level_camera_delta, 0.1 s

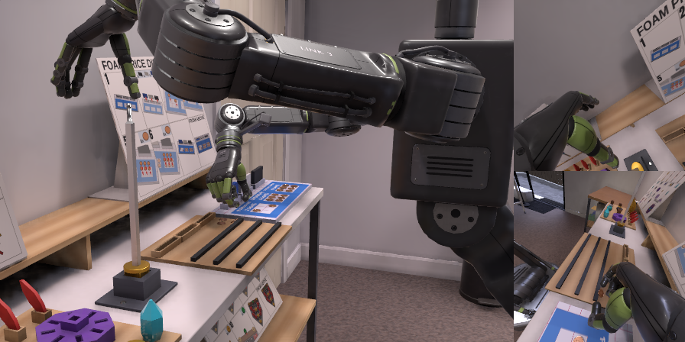R -33 352 1175, 33 94 -12, -41 2 -91, 18, tips 17 24 106, 17 69 107, 7 43 74, -10 40 66, -22 39 60. L -252 70 890, 0 100 0, 95 0 -31, 96, tips 15 12 123, 21 -106 124, 4 -106 125, -13 -107 122, -28 -104 102. Base. Camera 395, 0 22 97, 100 -1 0

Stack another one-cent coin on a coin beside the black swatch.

R484514484498493497500t500501500i500500500m500500500r500500499l500501499 L499501499500500500500 B500500500
